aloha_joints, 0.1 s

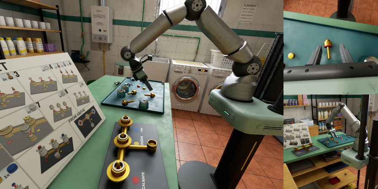R joints 8 48 2 86 -10 82 -7, 497 -83 950, -59 -10 -80, -12 99 -3, 45. Torso joints 573. Base. Camera 578 654 1210, -5 -92 -39, -100 2 8
[0.131, 0.835, 0.042, 1.501, -0.183, 1.439, -0.120, 0.41, 0.573, 0.000, 0.000, 0.000]

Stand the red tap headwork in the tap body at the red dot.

[0.139, 0.872, 0.046, 1.475, -0.203, 1.480, -0.172, 0.41, 0.573, 0.000, 0.000, 0.000]
